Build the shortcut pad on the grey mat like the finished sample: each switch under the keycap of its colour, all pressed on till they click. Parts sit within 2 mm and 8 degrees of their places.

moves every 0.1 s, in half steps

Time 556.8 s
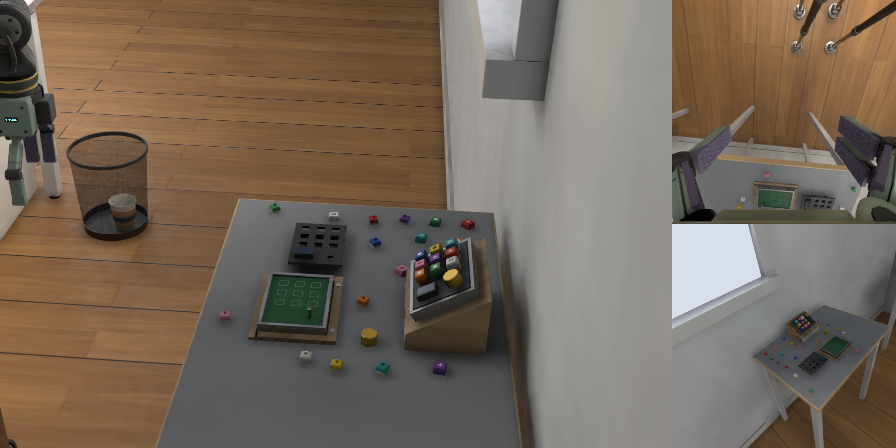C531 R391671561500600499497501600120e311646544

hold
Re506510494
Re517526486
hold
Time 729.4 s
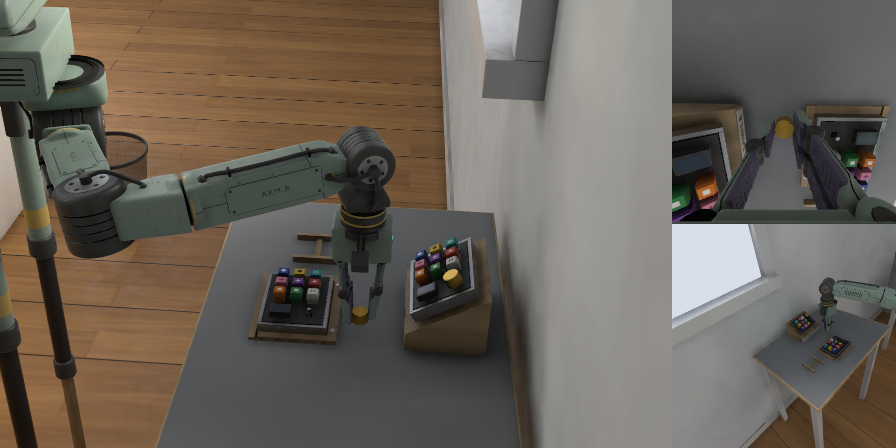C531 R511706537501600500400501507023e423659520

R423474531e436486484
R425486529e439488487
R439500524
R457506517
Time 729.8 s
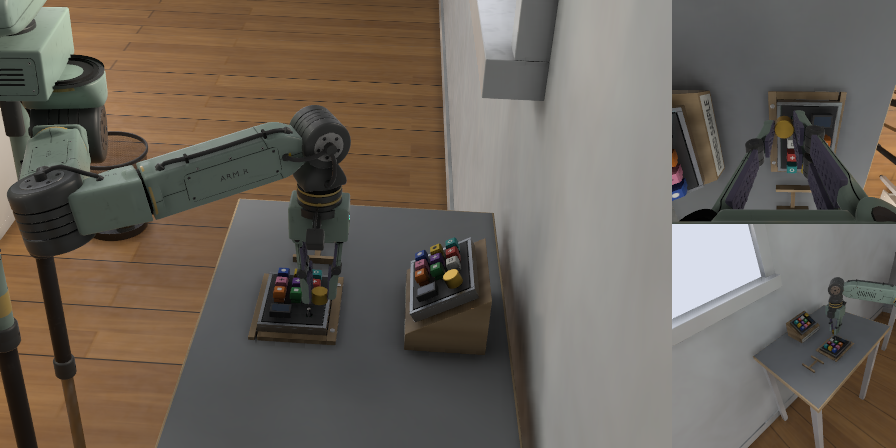C531 R497703543501600499400501507023e411658517

R480508508
R492508503
hold
hold
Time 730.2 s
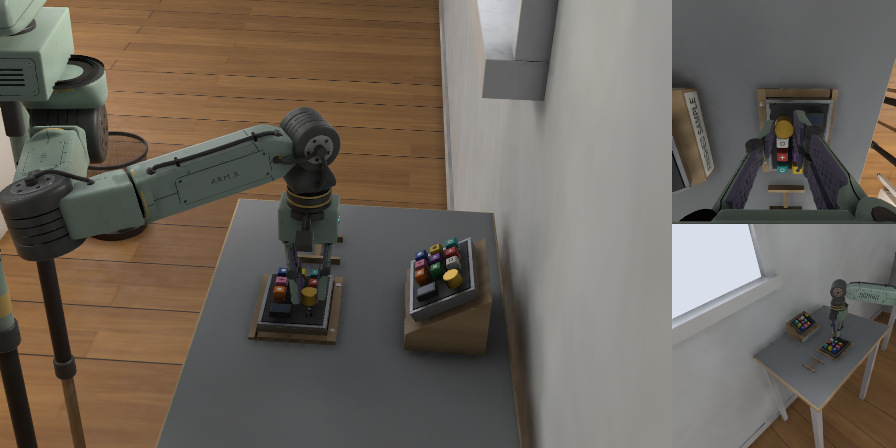C531 R494704544500600500400500507023e409659517

hold
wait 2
R500510500
R500518500
R500520500
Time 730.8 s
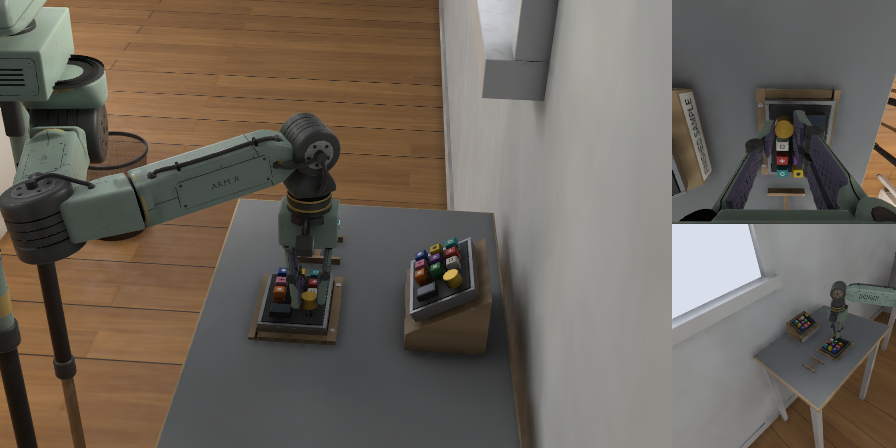C531 R494707544500600500400500507023e409660517

R501514499
R500512500
R500512500
R500514500
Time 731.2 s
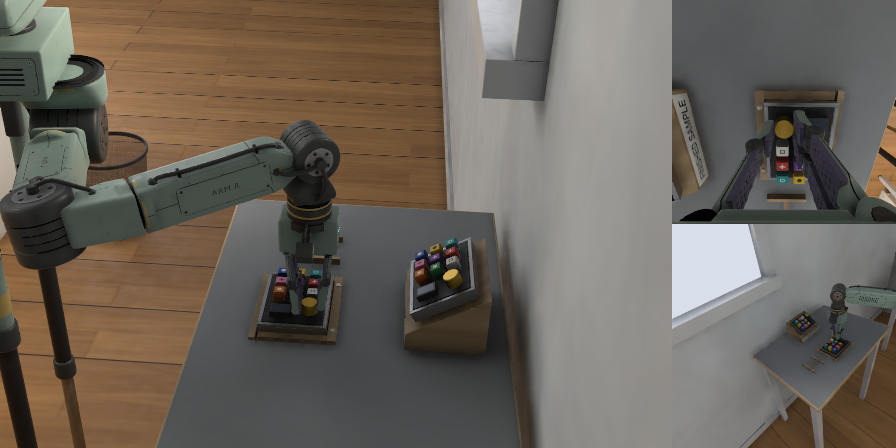C531 R494709544500600500400500507023e409661516

R500514500
R500518500
R500522500
R500514500e500502500
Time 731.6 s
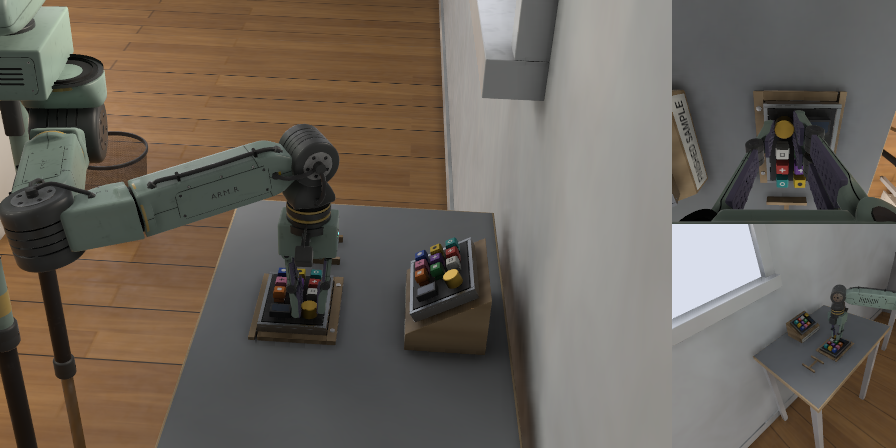C531 R494710544501600500400501507023e409663516

R500502500501500501510e501492501
R500500500501500501508
hold
hold
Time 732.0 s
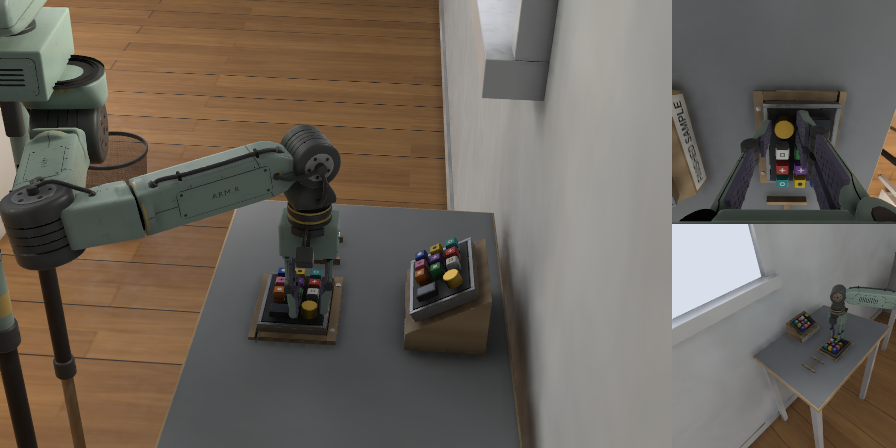C531 R494710544500600501400500507031e409662516

hold
hold
R500484500
R500468500500500500529
R499452499
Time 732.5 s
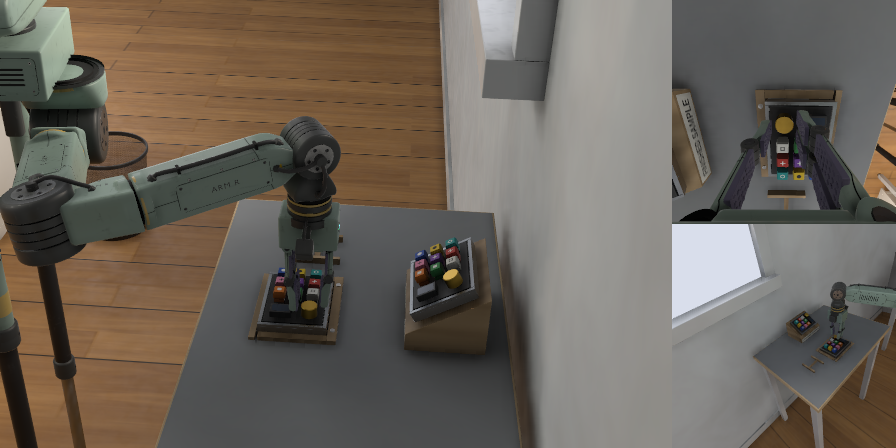C531 R494706544500600501400500508032e409660516

R496448496500500500540e499468504
R492446494499500501540e490450507
R487448490500500500540e484440510
R485456487500500500540e479456507
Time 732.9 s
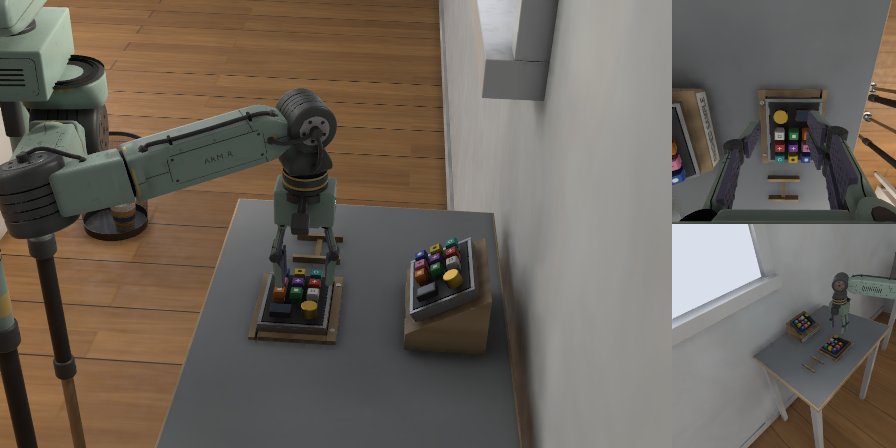C531 R492695542500600500400500508063e407651518

R482464484500500500540
R480476486500500500533
R482484487
R487492490
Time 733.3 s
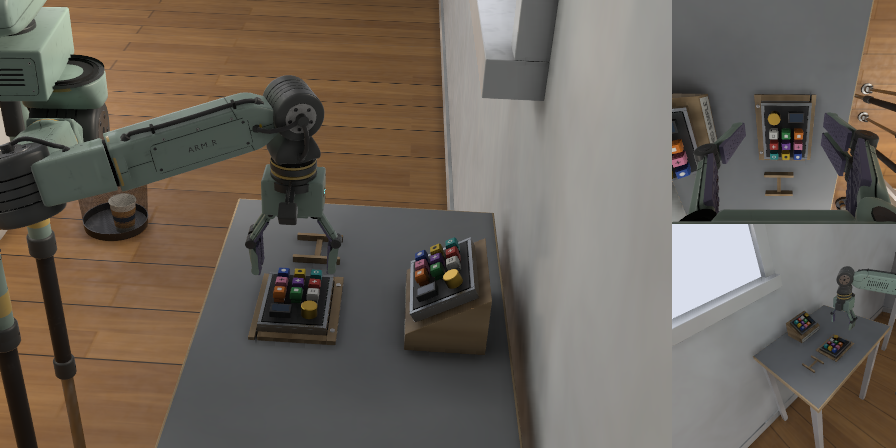C531 R488691540500600500400500508098e403648518

R492496494
R496500496
hold
hold
